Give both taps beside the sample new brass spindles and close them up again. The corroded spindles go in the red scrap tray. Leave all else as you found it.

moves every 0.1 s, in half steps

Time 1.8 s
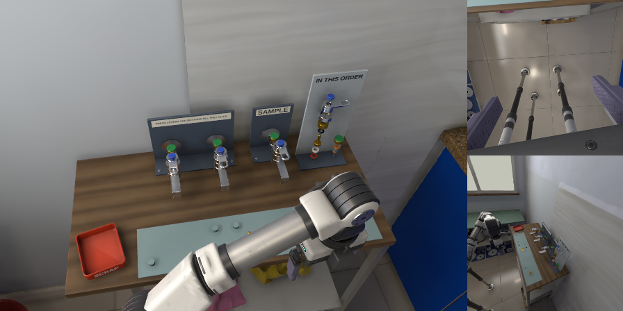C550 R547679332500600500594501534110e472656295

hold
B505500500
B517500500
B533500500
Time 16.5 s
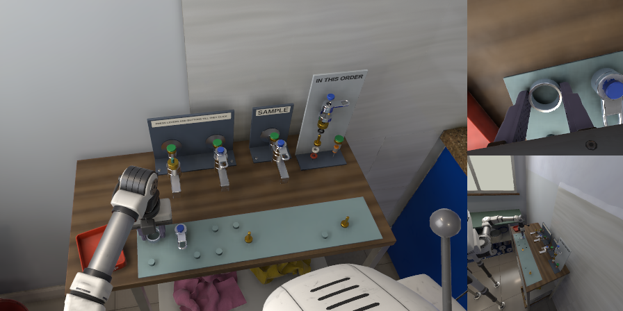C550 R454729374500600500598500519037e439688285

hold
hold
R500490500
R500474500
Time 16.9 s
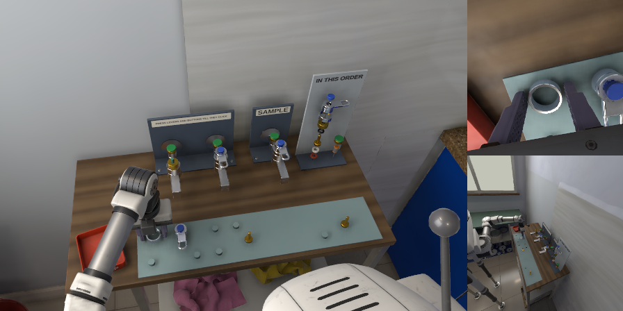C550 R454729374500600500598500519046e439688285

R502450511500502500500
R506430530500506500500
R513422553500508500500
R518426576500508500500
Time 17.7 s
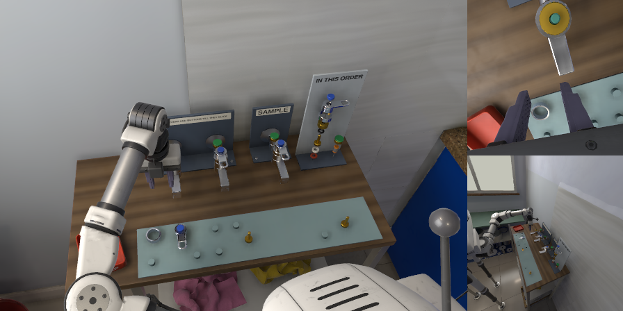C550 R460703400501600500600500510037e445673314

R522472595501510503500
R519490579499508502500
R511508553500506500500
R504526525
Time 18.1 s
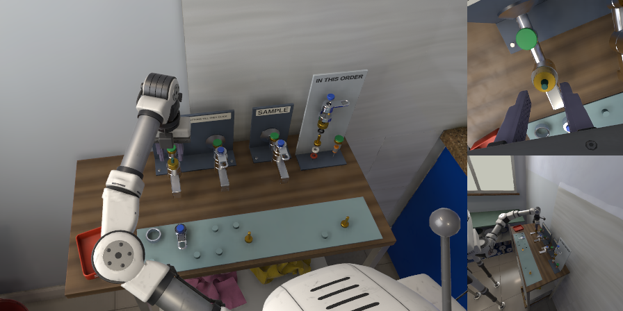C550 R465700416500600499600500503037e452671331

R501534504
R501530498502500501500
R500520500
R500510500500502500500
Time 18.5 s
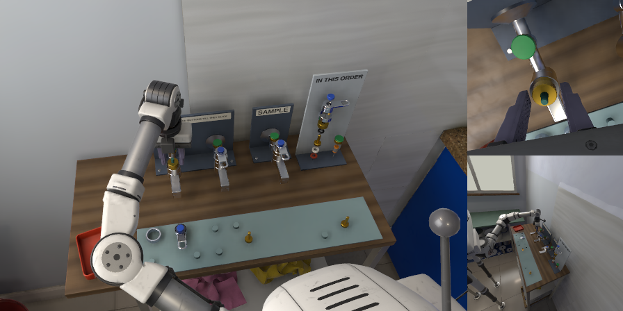C550 R465706417500600500600500503037e450674330

R500504500500504500500
R500502500500504500500
R498502499500504500500
R500502500500504500500
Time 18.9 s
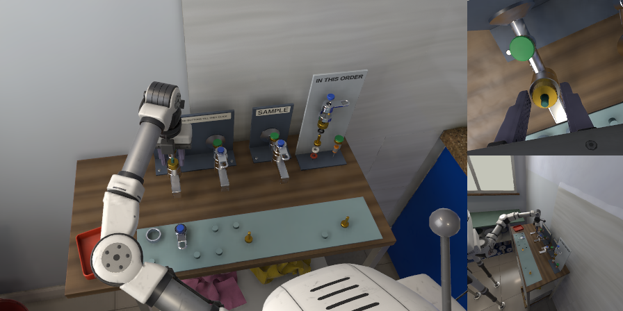C550 R465706417500600500600500500037e450674330

R500502500500504500500
R500502500500504500500
R500502500500504500500
R500502500500504500500
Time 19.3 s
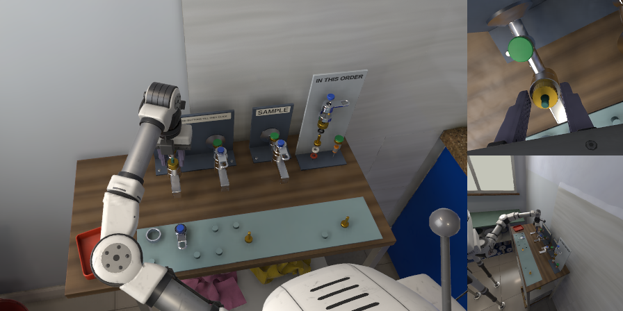C550 R465707417500600500600500498037e450675330

hold
hold
R500500500500500500463
hold
hold
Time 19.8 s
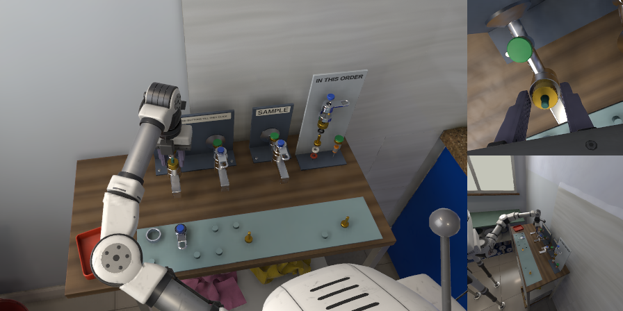C550 R465707417500600500600500496031e450675330

hold
hold
hold
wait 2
R500500500500454500500
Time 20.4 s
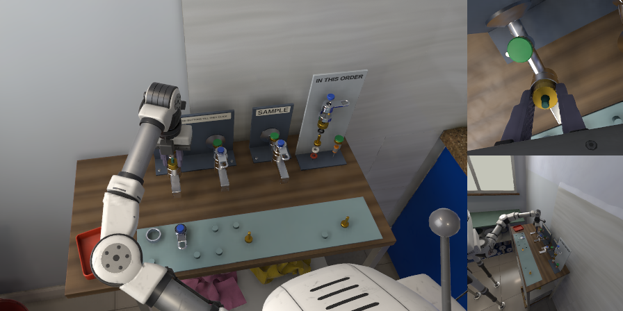C550 R465707417500600500600500499027e450675330

R500498500500408500500
R500498500500386500500
R500498500500384500500e507472492
R502498501498384499500
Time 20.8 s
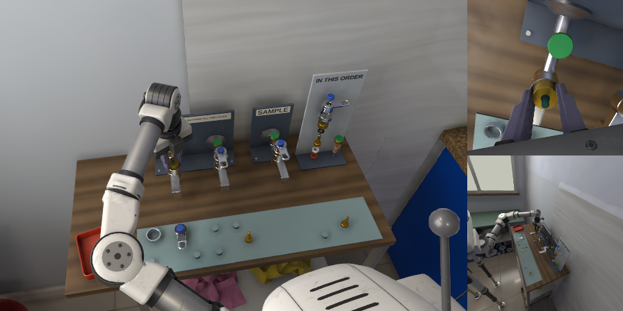C550 R465707417499600500570500572027e451671329

R502496501499384497500
R502496501499384497500
R502496501499384497500
R502496501499384497500
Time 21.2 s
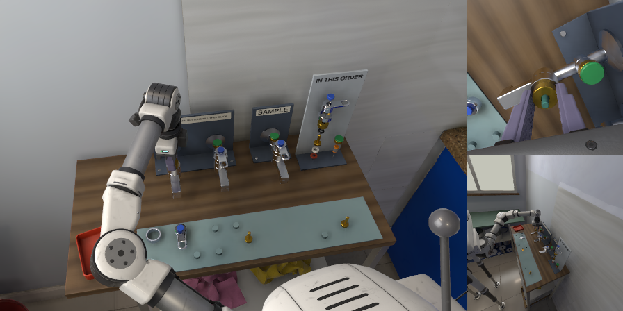C550 R464707417499600500494500600027e452666327

R502496501499384497500e504492501
R502496501499384497500
R502496501499384497500e504494501
R502496501499384497500e500504506
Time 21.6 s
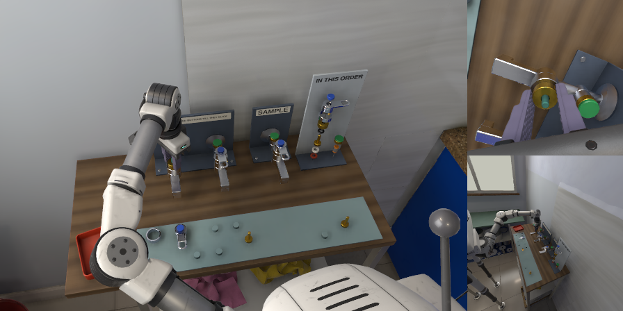C550 R464707417499600500422499562027e453664327

R501496503499384497500
R501496503499384497500e501502504
R501496503499382497500e501504504
R501496503499384497500
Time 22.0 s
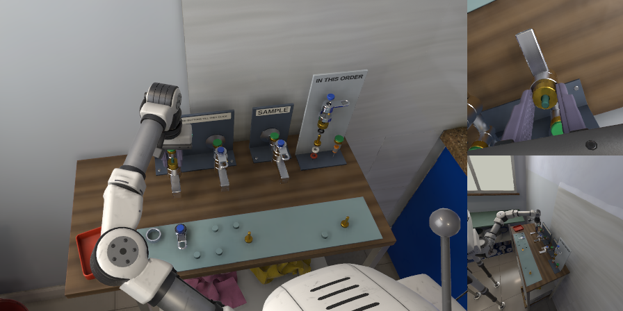C550 R465707416499600500401499483027e453664327

R501496503501384498500e499504502
R501496503501384498500
R501496503501384498500e497506501
R499496502501384498500e497506501
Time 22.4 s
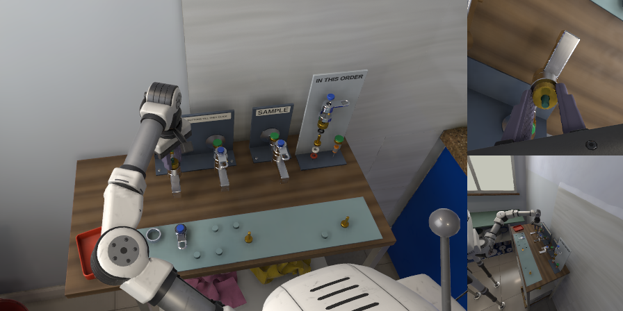C550 R465707417499600499446499416027e453664327

R499496502501384498500
R499496502501384498500e498502499
R499496502500382500500
R499496502500382500500e501496496
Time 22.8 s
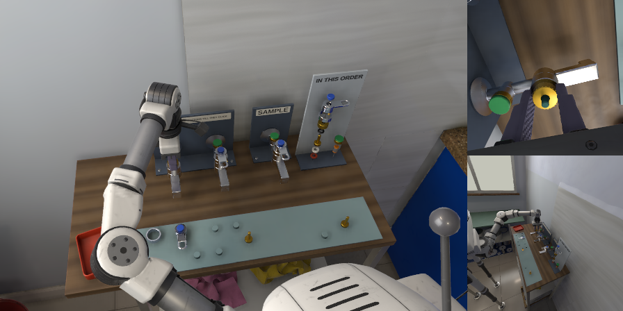C550 R465706417500600500526500404027e453664327

R500496500500384500500e498504499
R500496500500384500500
R500496500500392500510
R500496500500430500500
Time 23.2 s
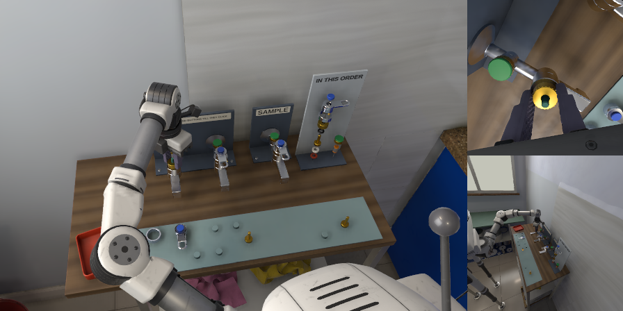C550 R465706417499600500587500450027e454662327

R500496500500472500500
hold
hold
R500502500
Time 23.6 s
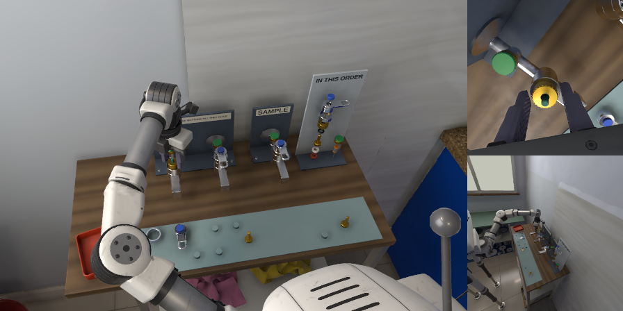C550 R465706417500600500589501455037e455661327

R500502500500508500500
R500502500500546500500
R500500500500590500500e489528507
R500500500500612500500
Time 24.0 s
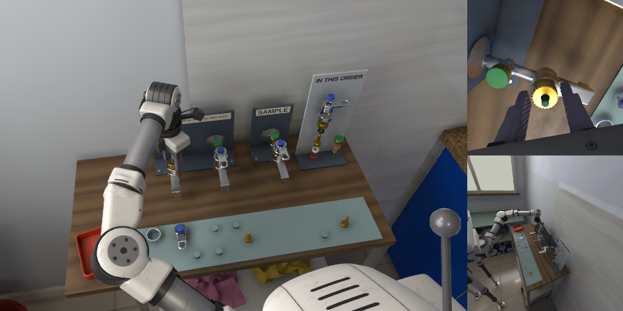C550 R465706417500600500563500422037e453664327

R500500500500616500500
R500500500502616501500
R500500500502616501500
R498500499500616500500
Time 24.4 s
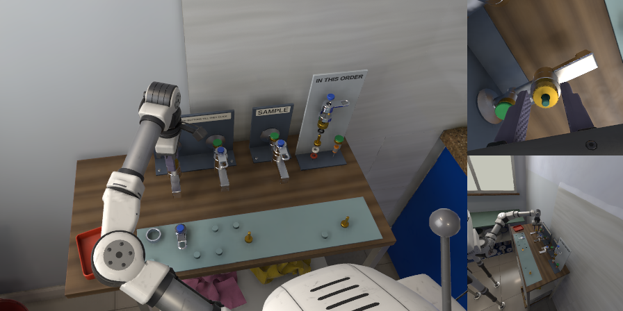C550 R465706417500600500484500401037e451669328

R500500500500616500500
R500500500502616501500
R500500500502616501500
R500500500502616501500
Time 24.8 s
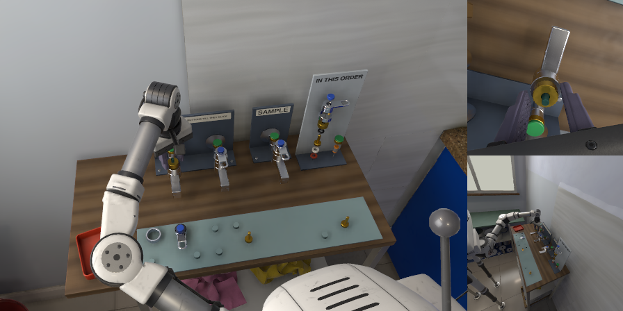C550 R465706417500600500422500437037e450673330

R500502500500616500500e499506504
R500500500499616502500e502496501
R500500500501616503500
R500500500502616501500
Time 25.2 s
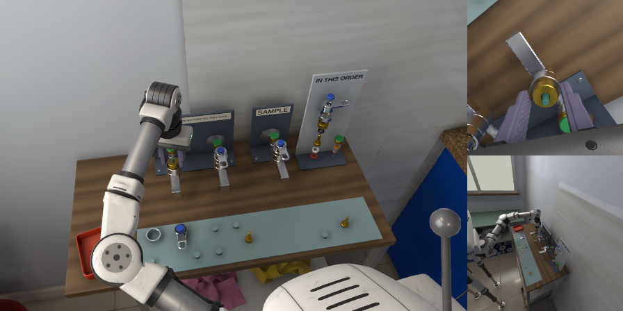C550 R465706417499600500403499526037e450674330

R500500500500616500500e501494498
R500502500500616500500
R500500500500616500500
R500500500500616500500e499506502
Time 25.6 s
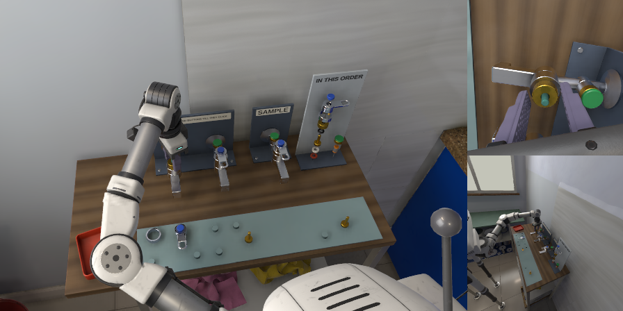C550 R465706417500600500454500589037e450675330

R500502500500616500500e503488492
R500500500502616501500
R500498500502616501500
R500500500500616500500e500500500
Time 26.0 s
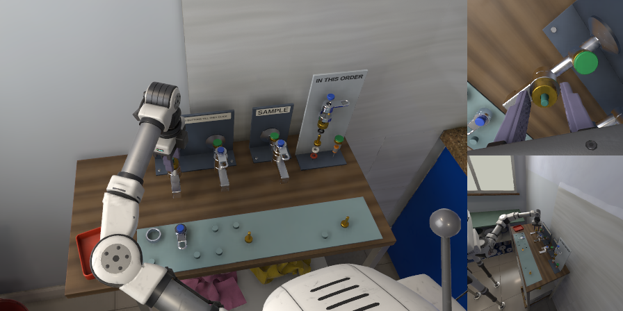C550 R465706417500600500535500594037e450675330

R500502500499616502500e503490499
R500500500501616503500
R500500500502614501500
R500500500500608500500
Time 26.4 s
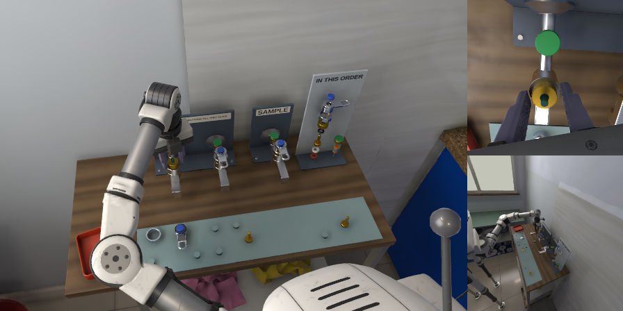C550 R465707417500600500593500538037e450675330

R500502500500596500463
R500500500500566500500
R500500500500536500500
R500500500500514500500
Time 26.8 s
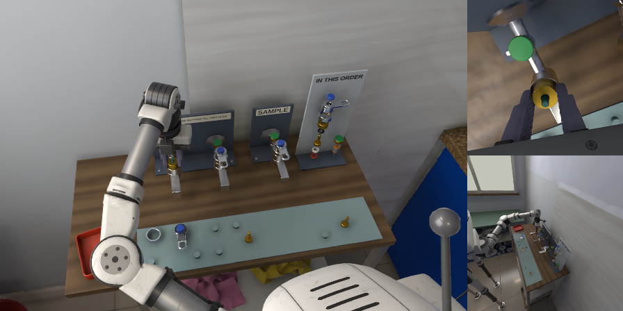C550 R465707417500600500600500497027e450677331

hold
hold
R500500500500500500500
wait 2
R500500500500454500500
R500498500500408500500
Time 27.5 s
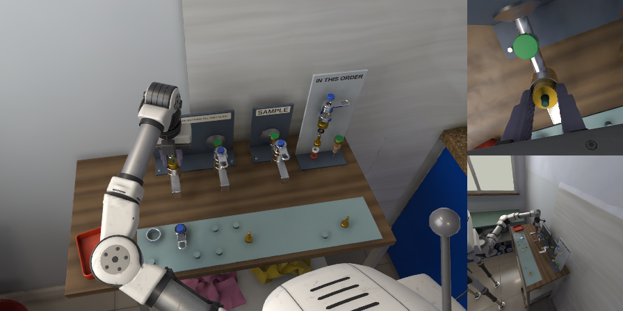C550 R465707417500600500598500518027e450677331

R500498500500386500500
R500498500498384499500
R500496500498384499500
R502496501498384499500
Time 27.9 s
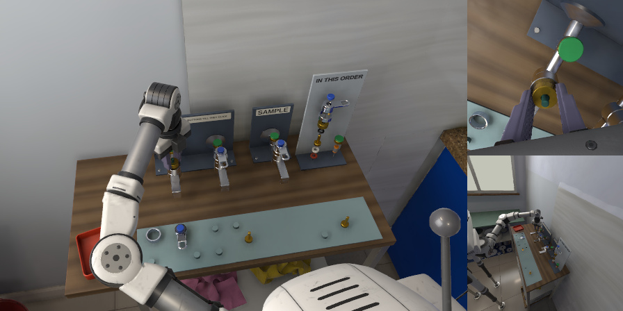C550 R465707417499600500553500585027e450674330

R502496501499384497500
R502496501499384497500
R502496501499384497500e510472495
R502496501499384497500
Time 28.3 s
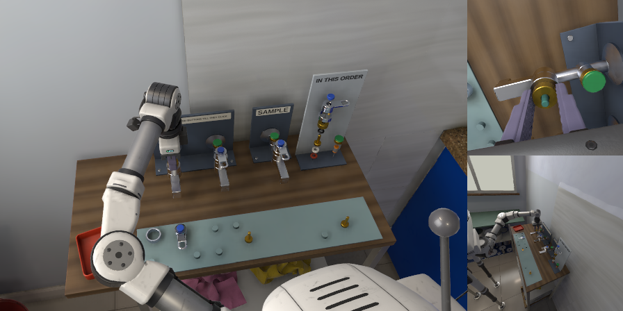C550 R465706417499600500473500596027e451669328

R502496501499384497500
R502496501499384497500
R502496501499384497500e504488499
R502496501499384497500e501500503
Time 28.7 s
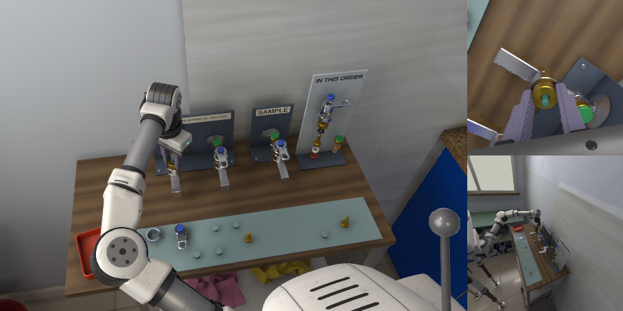C550 R465706417499600500411499545027e453664327

R502496501499384497500
R502496501499384497500e499504502
R502496501501384496500
R502496501501384496500e500498500
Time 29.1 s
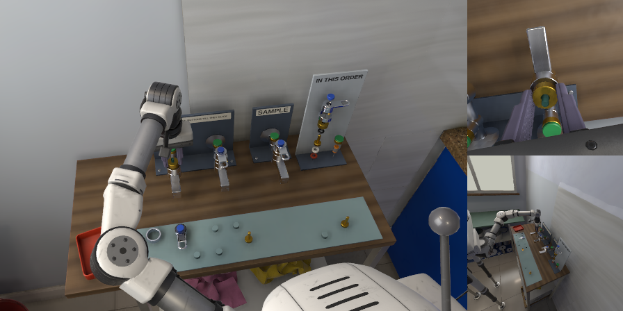C550 R465706417499600500407499464027e453664327

R501496503501384498500e499506502
R501496503501384498500
R502496501501384496500e498502499
R502496501501382498500e498504499
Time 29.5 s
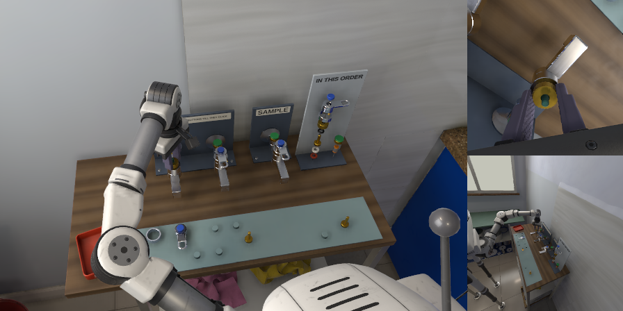C550 R465706417499600499464499407027e454664327

R500496500501384498500
R500496500501384498500e498504499
R500496500501384498500
R502496501501384498500
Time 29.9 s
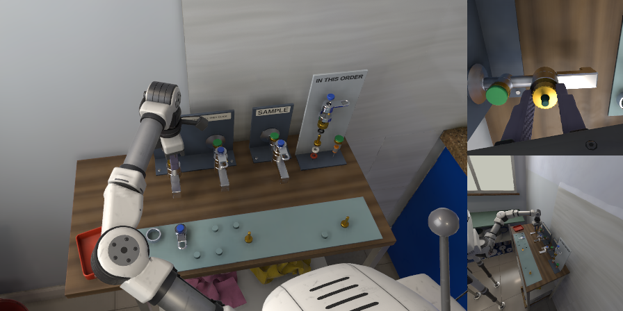C550 R465706417500600499545500411027e454664327

R502498501500384500500e508478494
R500498500500390500510
R500498500500430500500
R500498500500472500500
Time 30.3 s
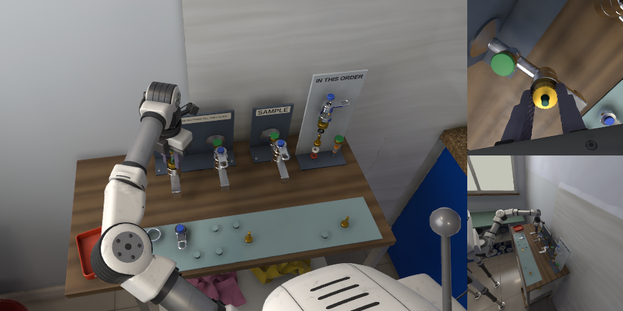C550 R465706417500600500589500454034e455659327

hold
R500500500500508500500
R500500500500548500500
R500500500500590500500
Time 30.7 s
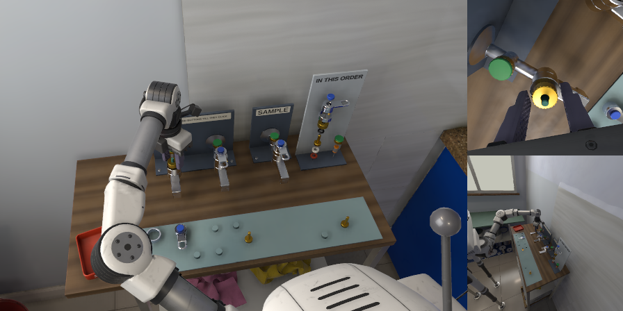C550 R465706417500600500577500436037e455660327

R500500500502610501500
R500500500502614501500
R498500499500616500500
R500500500500618500500
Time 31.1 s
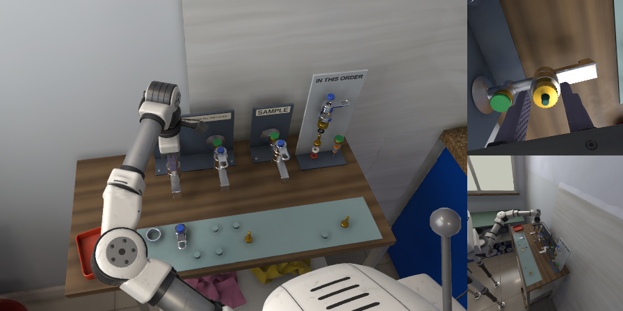C550 R465706417500600500505500400037e453665328

R500500500502616501500
R500500500502616501500
R500500500500616500500
R499502502500616500500
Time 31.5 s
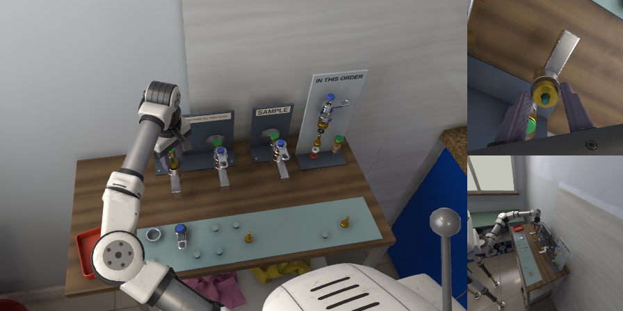C550 R465706417500600500437500422037e451670329

R500502500502616501500
R500500500502616501500
R500498500502616501500
R500500500499616502500e501502503
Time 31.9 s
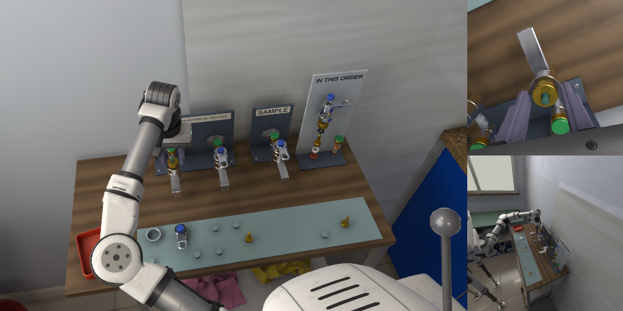C550 R465706417500600500400500505037e450674330

R500502500499616502500
R500500500500616500500
R500500500500616500500e498506499
R500502500502616501500e501488492
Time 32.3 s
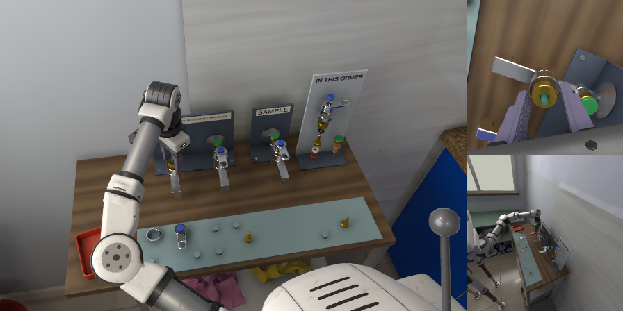C550 R465706417500600500437500577037e450675331

R500500500502616501500
R500500500500616500500
R500500500500616500500e501500503
R500502500500616500500e503490499
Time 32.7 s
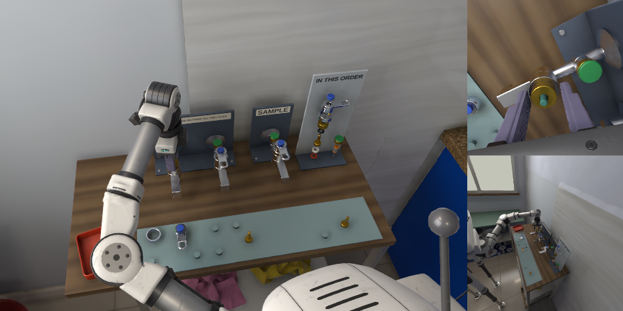C550 R465706417500600500515500599037e450674330

R500500500502616501500
R500500500502616501500
R500500500499616502500e501496496
R500500500499614502500
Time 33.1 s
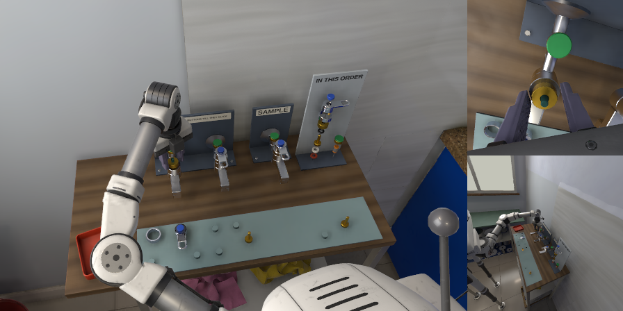C550 R465706417500600500583500555037e450675330

R500498500502608501500e500500500
R500502500500596500463
R498502499500566500500
R500500500500536500500
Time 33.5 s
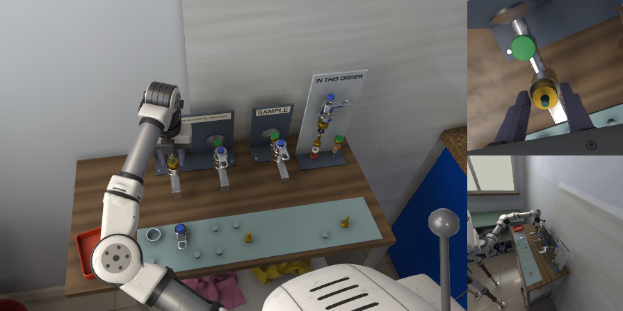C550 R465706417500600500600500500037e450675331

R500500500500516500500
hold
R500500500
hold
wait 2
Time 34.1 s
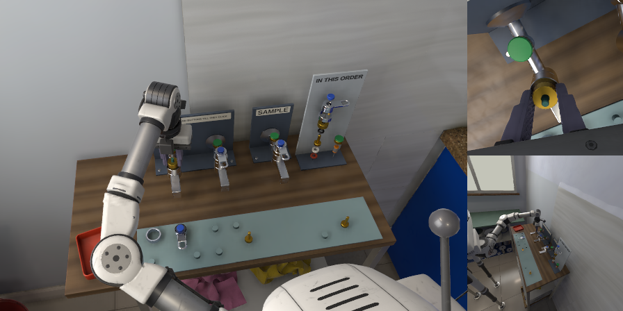C550 R465706417500600500600500496027e450676331

R500500500500452500500
R500498500500406500500
R500498500500386500500
R500498500498384499500
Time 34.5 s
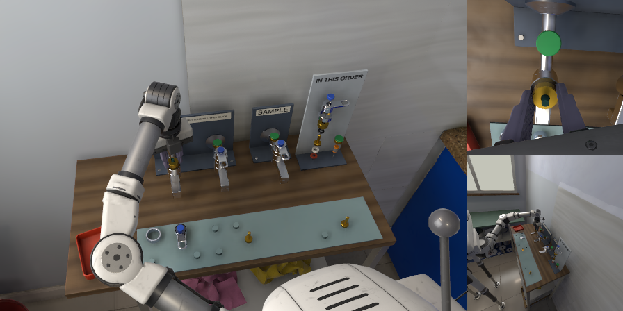C550 R465706417500600500583500556027e450673330

R502498501498384499500
R502496501498384499500
R502496501499384497500
R502496501499384497500
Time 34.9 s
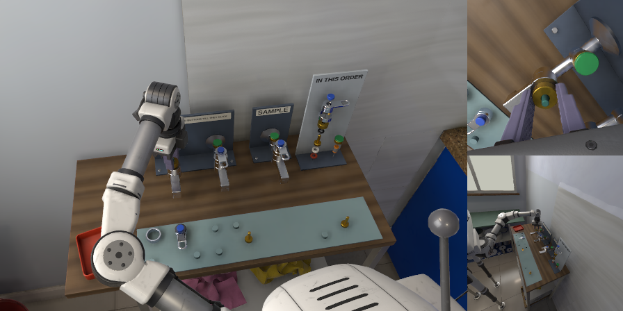C550 R465706417500600500514500599027e451669329

R502496501498384499500
R502496501498384499500
R502496501498384499500
R502496501498384499500e504490499
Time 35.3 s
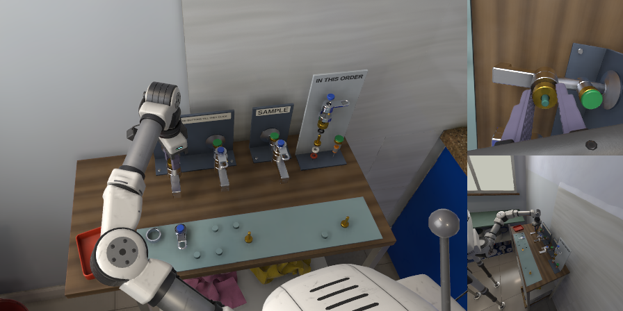C550 R465706417499600500436499577027e453665327

R502496501499384497500
R502496501499384497500e501500503
R501496503499384497500e501504504
R501496503499384497500
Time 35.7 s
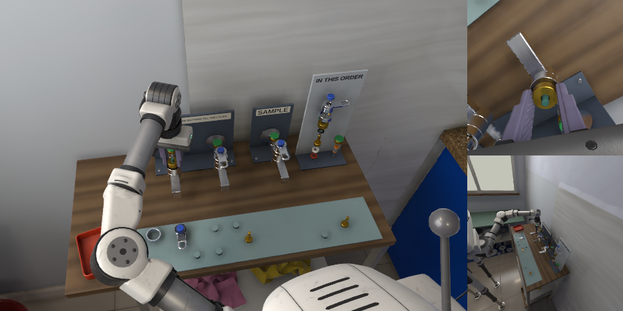C550 R465706417499600500400499505027e453664327

R501496503499384497500e501502504
R501496503501384498500
R501496503501384498500e497506501
R501496503501384498500e497508503
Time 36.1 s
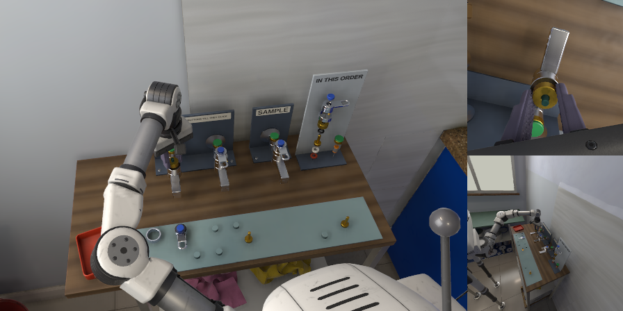C550 R465706417499600500430499429027e454663327

R501496503501384498500
R499496502501384498500e500502500
R499496502501384498500
R499496502501384498500e501498498
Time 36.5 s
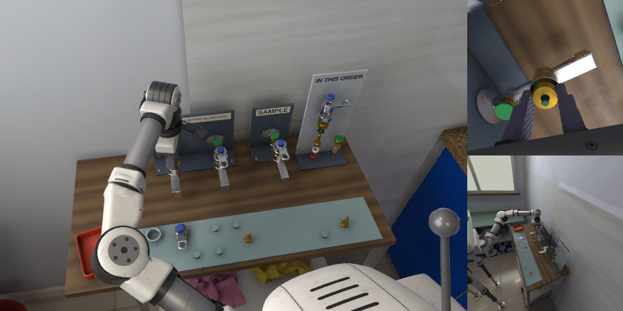C550 R465706417499600499505500400027e454664327

R500496500501382498500e497504501
R500496500501382498500
R500496500500384500500
R500498500500392500500e510480497
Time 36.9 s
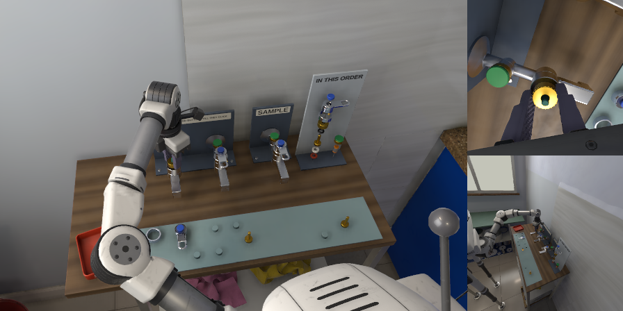C550 R465706417500600500577500437027e454662327

R500498500500430500500
R500498500500472500500
hold
hold
R500482500
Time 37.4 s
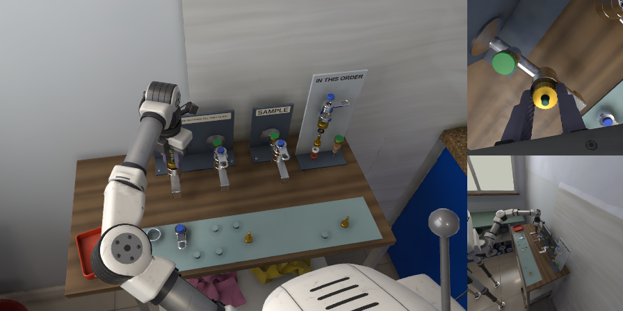C550 R465706417500600500589500455027e455661327

R500466500
R500450500
R500438500500508500500
R500434500504544501500
